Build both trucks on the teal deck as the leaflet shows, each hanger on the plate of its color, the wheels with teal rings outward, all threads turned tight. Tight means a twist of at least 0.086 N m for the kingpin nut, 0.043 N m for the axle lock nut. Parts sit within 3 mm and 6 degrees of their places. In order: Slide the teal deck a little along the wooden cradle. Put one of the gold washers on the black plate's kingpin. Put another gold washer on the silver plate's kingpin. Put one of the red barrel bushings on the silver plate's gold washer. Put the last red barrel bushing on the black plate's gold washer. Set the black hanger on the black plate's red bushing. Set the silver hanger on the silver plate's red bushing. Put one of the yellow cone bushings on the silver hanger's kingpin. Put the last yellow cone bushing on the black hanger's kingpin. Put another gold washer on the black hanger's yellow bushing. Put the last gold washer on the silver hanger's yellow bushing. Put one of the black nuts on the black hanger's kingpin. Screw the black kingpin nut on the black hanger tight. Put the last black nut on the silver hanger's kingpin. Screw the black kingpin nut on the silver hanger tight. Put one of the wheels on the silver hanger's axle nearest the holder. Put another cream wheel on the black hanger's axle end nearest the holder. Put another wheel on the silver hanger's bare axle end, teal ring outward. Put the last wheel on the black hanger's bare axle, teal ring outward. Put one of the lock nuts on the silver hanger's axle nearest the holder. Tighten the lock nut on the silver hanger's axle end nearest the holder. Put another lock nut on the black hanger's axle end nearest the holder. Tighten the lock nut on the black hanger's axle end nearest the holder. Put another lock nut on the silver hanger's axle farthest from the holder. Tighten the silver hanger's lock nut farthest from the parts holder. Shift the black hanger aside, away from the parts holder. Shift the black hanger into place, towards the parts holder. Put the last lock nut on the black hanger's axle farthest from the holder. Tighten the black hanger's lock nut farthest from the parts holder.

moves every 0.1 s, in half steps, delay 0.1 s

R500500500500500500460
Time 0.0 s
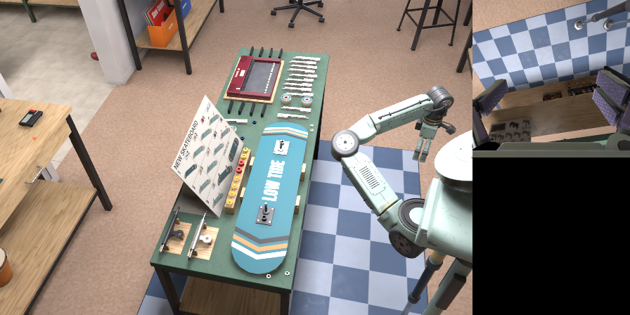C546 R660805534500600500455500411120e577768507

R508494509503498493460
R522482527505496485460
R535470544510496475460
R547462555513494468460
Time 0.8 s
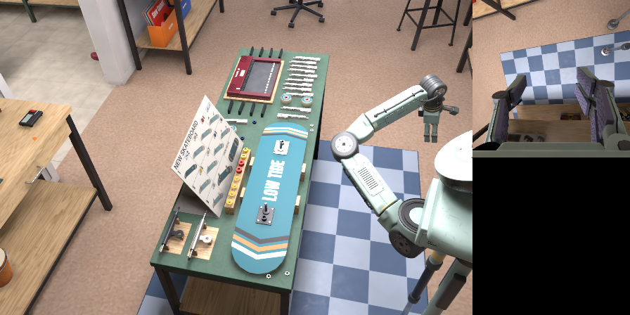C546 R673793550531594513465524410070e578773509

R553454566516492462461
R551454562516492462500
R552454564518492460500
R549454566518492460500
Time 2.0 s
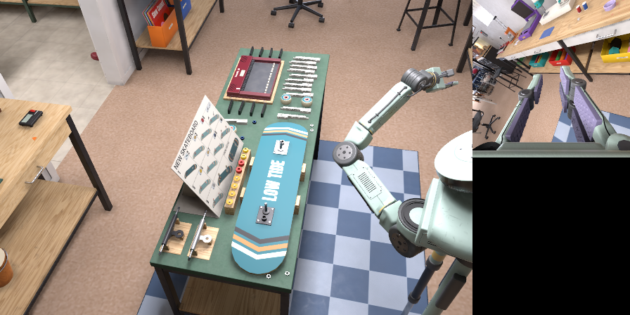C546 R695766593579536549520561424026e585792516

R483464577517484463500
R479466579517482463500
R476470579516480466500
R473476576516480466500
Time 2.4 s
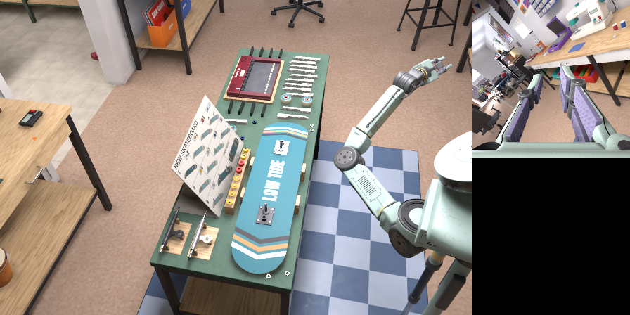C546 R691759609578510561544561434026e587800518

R467484575517480468500
R463496573517478468500e525550503
R459508573518476469500e539566501
R454520569520476471500e560586502
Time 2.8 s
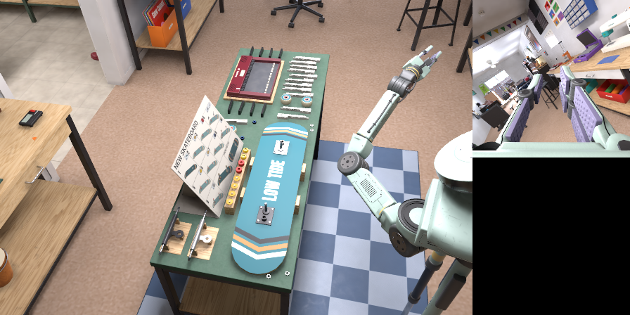C546 R684756624568485572566555449026e592808519

R447538566520474471500e575602495
R442554565519470474500e580600487
R441560556519470474500e582590484
R441554542518470477500
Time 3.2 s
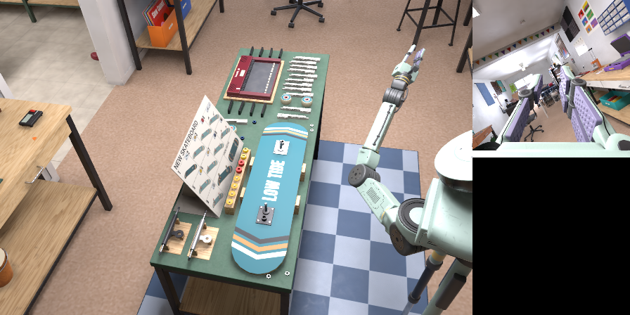C546 R673764638549464579583547470026e605826518

R443542529519472474500
R449524513521474473500
R454506498520474471500
R461490487518476469500
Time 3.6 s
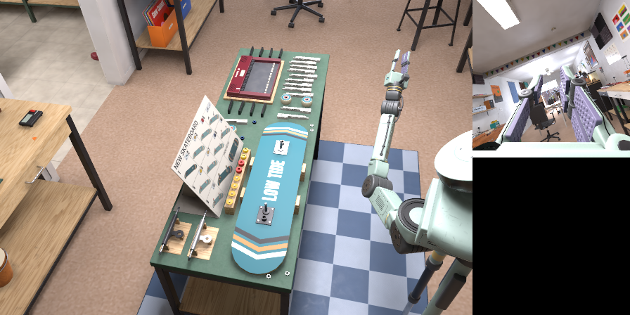C546 R662771642526445580594533492026e619838514

R465474475520478468500
R468460464522480467500
R473450453522482467500
R476440447522482467500e568496488
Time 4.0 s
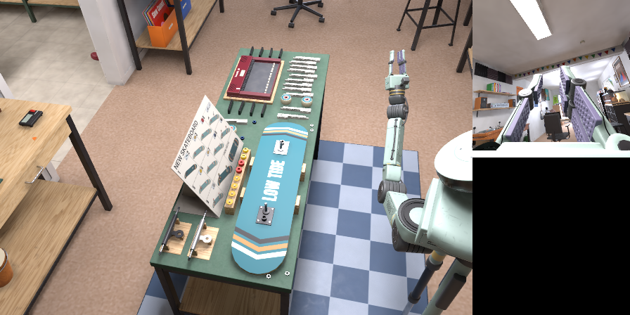C546 R655765637501432573599512509026e633842511

R476440444520482468500e569490489
R476442444519482467500
R474452443516480466500
R474464443514480463500
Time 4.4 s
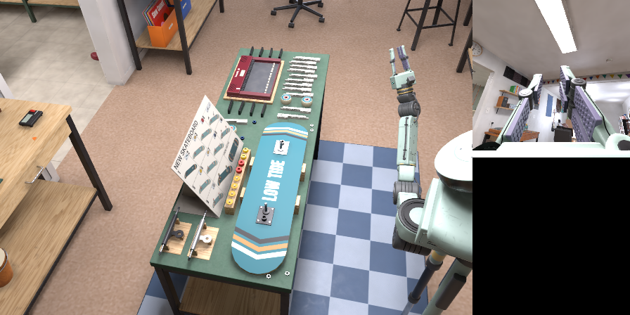C546 R650754626477425562597487521026e646841509

R473480446510480463500
R473492451505480464500
R472506452500480462500
R473516453497480462500
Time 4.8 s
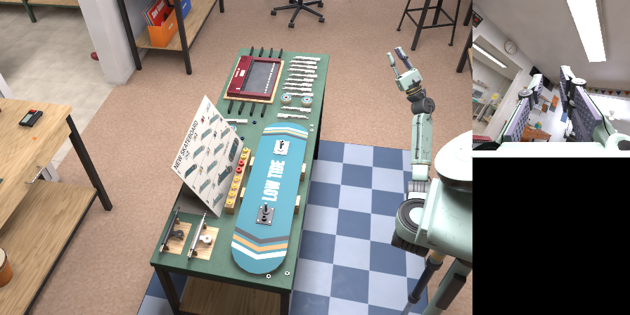C546 R644751615450431553587463533026e657838506

R480516465496484472500
R490508485
R495502496500498496500
hold
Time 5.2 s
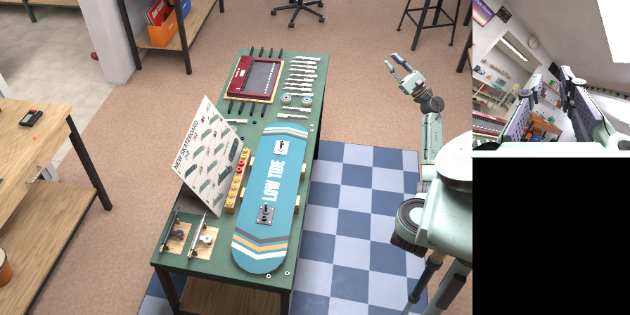C546 R641753609436441549577451541026e665836503

hold
R495510492496496490500
R483526477492488477500
R478542465489484467500
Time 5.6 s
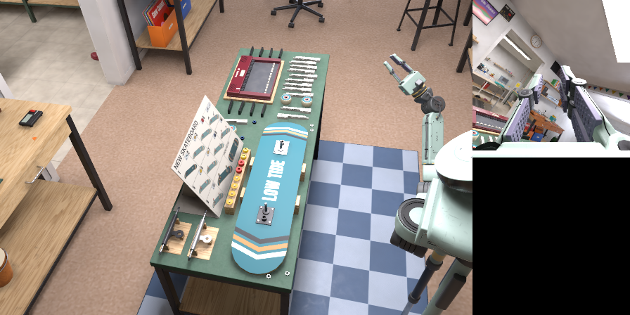C546 R640755608432445549573448543026e666835502

R475550464488484465500
R472552463486482464500
R468548461486482464500
R466544458486482464500
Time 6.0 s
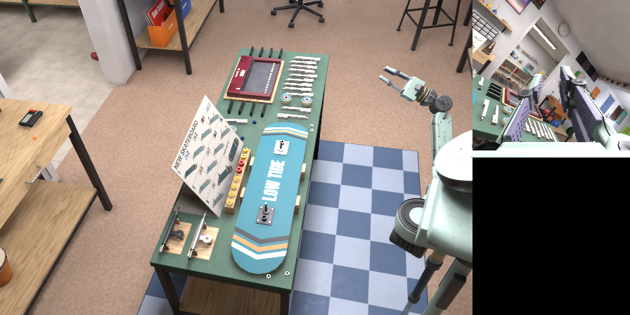C546 R634765600416468543553436556026e674832498

R459540455488482465500
R455532451489482464500
R449526445491480463500e528462492
R439514437494480464500
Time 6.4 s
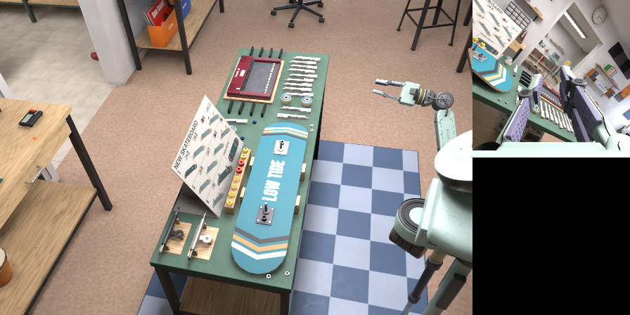C546 R625773590406495534528431567026e680828495

R430502431496480464500
R421490427500478467500
R416482423501478468500
R415476421502478470500
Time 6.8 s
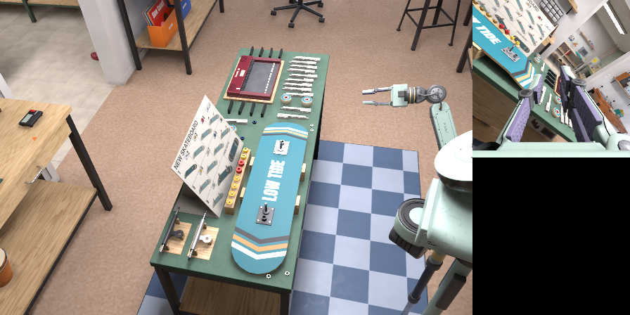C546 R610772576404519520501429570026e684820495

R415474421502478470500
R415474421502478470500
R413474422502478470500
R415476419503478467500e480420524
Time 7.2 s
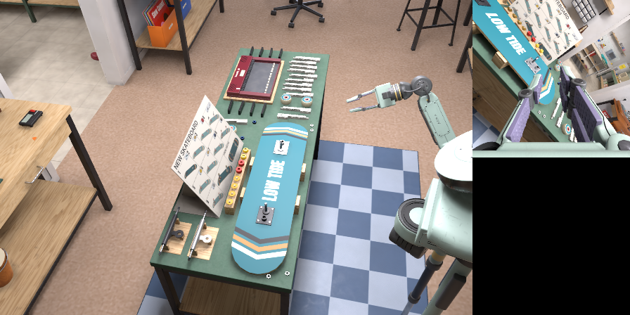C546 R593767560408539506475430567026e683808499

R422484417503480467500e478416521
R431494418504482465500
R441502419503484463500
R454512423504486462500
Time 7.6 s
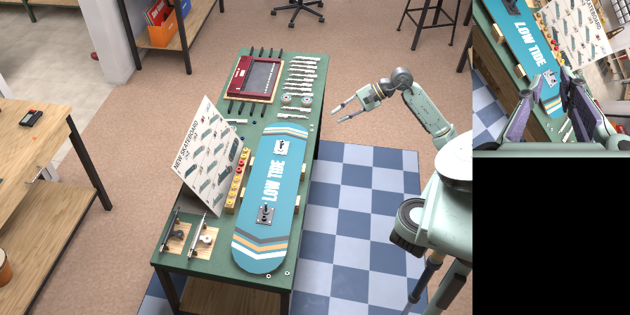C546 R577765542421561495449439560026e678791504

R465520425504488462500
R472528426506490461500
R481532429506494461500
R488536432506494461500e480436491
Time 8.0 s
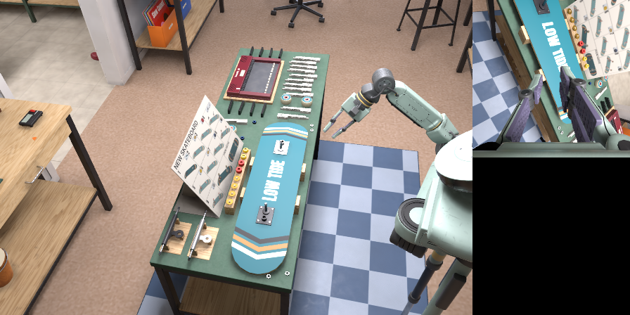C546 R570769527441581493430454554026e673777505

R491538433506494461500
R492540432506494461500
R492540432506496461500
R493540433506496461500e445468518
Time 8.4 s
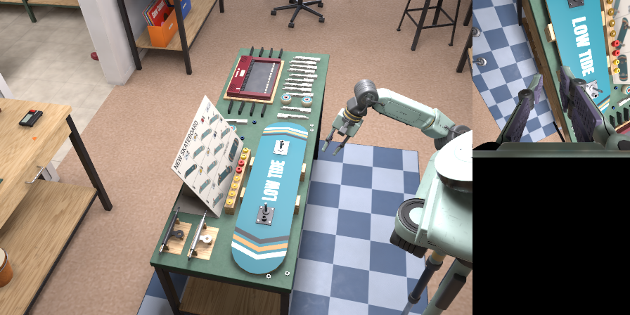C546 R568778513467594495417473549026e668764504

R493540433507496458500e426490537
R493536440505496464500e423500539
R494530449504496469500e431500529
R497520466503496479500e451502519
